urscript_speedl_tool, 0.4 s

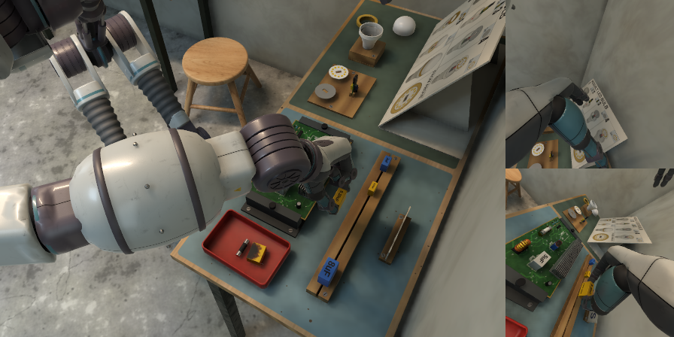R 114 677 399, 31 92 -22, 55 2 84, 16, tips 21 32 153, 23 83 155, 9 55 79. L 223 414 677, 64 65 -40, -53 0 -85, 119, tips 21 13 152, 30 -130 154, 6 -130 154. Base. Camera 784, -5 82 57, 100 6 0

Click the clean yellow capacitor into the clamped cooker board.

speedl(in_tool([0.142, 0.170, -0.071, -0.01, 0.00, 0.01]), a=5) # right
rq_move(252) # right
set_thumb([0.000, 0.000, 0.000]) # right
set_index([0.000, 0.000, 0.000]) # right
set_middle([0.000, 0.000, 0.000]) # right
speedl(in_tool([0.000, 0.000, 0.000, 0.00, 0.00, 0.00]), a=5) # left
rq_move(0) # left
set_thumb([0.000, 0.000, 0.000]) # left
set_index([0.000, 0.000, 0.000]) # left
set_middle([0.000, 0.000, 0.000]) # left
set_base([0.000, 0.000, 0.000])
